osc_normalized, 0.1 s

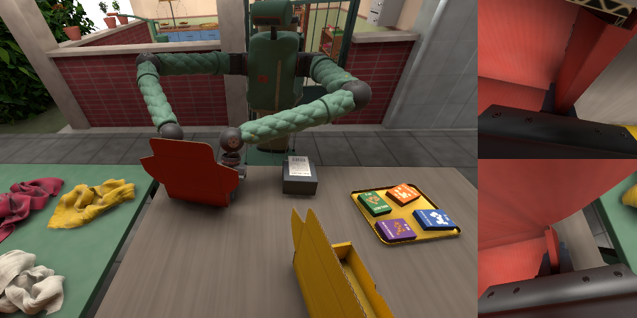R 973 -260 24, 43 0 -90, 1 -100 0, 9. L 969 -29 25, 44 0 -90, -1 100 0, 9. Base. Camera 1466 177 635, -74 -23 -63, -25 97 -6

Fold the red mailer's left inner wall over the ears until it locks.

[-0.010, 0.000, 0.020, 0.000, 0.000, 0.000, 0.52, -0.007, -0.008, 0.076, 0.000, 0.000, 0.000, 0.54, 0.000, 0.000, 0.000]
